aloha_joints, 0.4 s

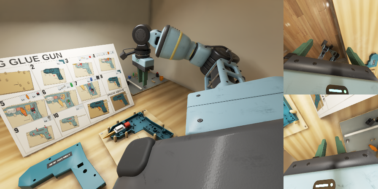R joints 101 99 -46 104 99 -106 -44, 369 -574 102, 0 0 -100, 78 -62 0, 30. L joints 150 53 -83 112 -68 107 -92, 456 252 166, 0 0 -100, 41 -91 0, 110. Torso joints 231. Base. Head -70 34. Camera 197 -84 369, 28 -78 -55, -94 -34 0
[2.610, 0.927, -1.452, 1.962, -1.181, 1.864, -1.611, 1.00, 1.756, 1.736, -0.798, 1.821, 1.723, -1.851, -0.761, 0.27, 0.231, 0.000, 0.000, 0.000, -1.226, 0.585]

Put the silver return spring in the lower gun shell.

[2.611, 0.927, -1.452, 1.963, -1.181, 1.864, -1.611, 1.00, 1.691, 1.695, -0.805, 1.508, 1.609, -1.810, -0.974, 0.27, 0.231, 0.000, 0.000, 0.000, -1.225, 0.585]
